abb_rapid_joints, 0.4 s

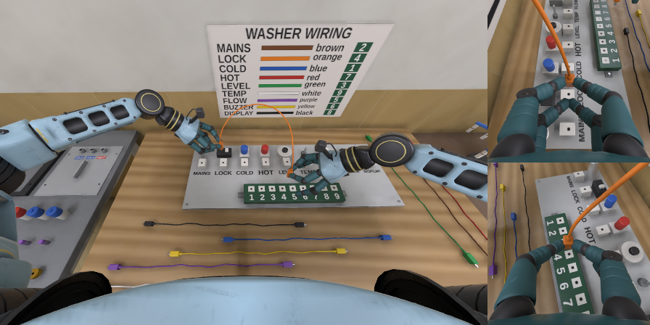R joints 86 86 -97 132 109 -46 47, 381 -164 140, 16 66 -74, 97 -24 0, 7, tips 19 -12 130, 19 11 130, -19 47 131, -19 -53 132. L joints 88 52 -97 95 125 -54 29, 502 97 141, 1 -68 -73, -100 0 -2, 7, tips 19 13 130, 19 -11 131, -19 -4 130, -19 5 130. Torso joints 671. Base. Camera 125 -1 562, 58 0 -81, -1 -100 0
T_ROB_R: MoveAbsJ [85.6,85.9,-97.5,132.0,109.0,-46.1,47.5], vmax, fine, tool0;
T_ROB_R: g_MoveTo 7.5;
T_ROB_R: Set_thumb [18.6,-12.3,129.9];
T_ROB_R: Set_index [18.6,11.4,130.2];
T_ROB_R: Set_middle [-18.6,46.8,131.4];
T_ROB_R: Set_ring [-18.6,-53.2,132.2];
T_ROB_L: MoveAbsJ [87.7,52.2,-96.9,95.5,124.5,-54.3,28.6], vmax, fine, tool0;
T_ROB_L: g_MoveTo 7.1;
T_ROB_L: Set_thumb [18.5,12.6,129.8];
T_ROB_L: Set_index [18.6,-10.7,130.8];
T_ROB_L: Set_middle [-18.6,-4.4,130.0];
T_ROB_L: Set_ring [-18.6,5.2,129.8];
Set_torso [671.2];
Set_base [0.0,0.0,0.0];

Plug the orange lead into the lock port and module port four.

T_ROB_R: MoveAbsJ [82.0,83.5,-99.6,130.2,104.8,-42.6,46.8], vmax, fine, tool0;
T_ROB_R: g_MoveTo 0.0;
T_ROB_R: Set_thumb [18.6,7.1,120.6];
T_ROB_R: Set_index [18.6,-20.2,110.3];
T_ROB_R: Set_middle [-18.6,46.6,131.5];
T_ROB_R: Set_ring [-18.6,-53.6,132.2];
T_ROB_L: MoveAbsJ [83.5,52.3,-97.1,94.7,123.1,-50.5,25.5], vmax, fine, tool0;
T_ROB_L: g_MoveTo 0.0;
T_ROB_L: Set_thumb [18.5,-9.4,118.7];
T_ROB_L: Set_index [18.6,25.2,105.8];
T_ROB_L: Set_middle [-18.6,26.9,106.5];
T_ROB_L: Set_ring [-18.6,-25.9,106.5];
Set_base [0.2,0.1,0.0];
